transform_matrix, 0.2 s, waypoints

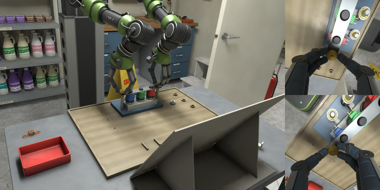R 612 -89 117, 3 4 -100, 65 76 5, 18, tips 0 -18 146, 12 18 147, -12 17 147. L 612 84 119, 0 1 -100, -98 -20 0, 18, tips 0 19 145, 12 -17 147, -12 -17 147. Base. Camera 1354 -480 523, -74 49 -45, 52 85 7
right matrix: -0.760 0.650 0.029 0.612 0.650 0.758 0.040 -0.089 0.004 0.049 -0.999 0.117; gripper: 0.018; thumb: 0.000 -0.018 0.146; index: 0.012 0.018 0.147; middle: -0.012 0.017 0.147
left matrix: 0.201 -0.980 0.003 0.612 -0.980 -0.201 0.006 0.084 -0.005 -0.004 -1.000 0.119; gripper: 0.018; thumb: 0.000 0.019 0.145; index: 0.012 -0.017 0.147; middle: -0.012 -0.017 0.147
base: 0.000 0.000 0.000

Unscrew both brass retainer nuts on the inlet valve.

right matrix: -0.936 0.351 0.019 0.613 0.352 0.935 0.053 -0.090 0.001 0.056 -0.998 0.117; gripper: 0.002; thumb: 0.000 -0.010 0.143; index: 0.012 0.010 0.145; middle: -0.012 0.013 0.145
left matrix: 0.553 -0.833 0.005 0.612 -0.833 -0.553 0.000 0.084 0.003 -0.004 -1.000 0.118; gripper: 0.003; thumb: 0.000 0.013 0.143; index: 0.012 -0.013 0.146; middle: -0.012 -0.012 0.145
